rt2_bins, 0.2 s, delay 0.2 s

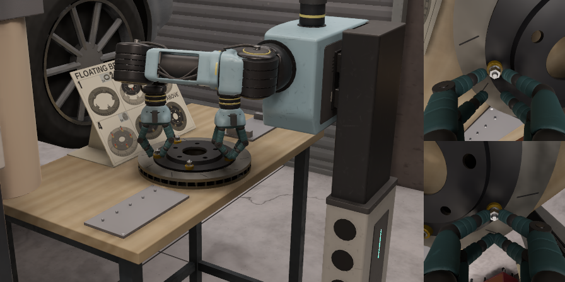R 281 -4 912, -7 8 -99, -71 -71 0, 6, tips 18 -11 130, 19 11 130, -19 5 128, -19 -5 128. L 466 93 914, -6 8 -99, -82 -57 0, 19, tips 18 17 131, 19 -18 131, -19 -17 131, -19 17 131. Base. Camera -565 1375 1546, 52 -78 -35, -84 -55 0

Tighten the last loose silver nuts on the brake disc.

0 132 129 128 129 127 68 255 128 128 128 128 128 128 128 128 128 128 128 128 128 128 128 128 128 128 212 128 128 128 128 128 128 128 128 128 128 128 128 128 128 128
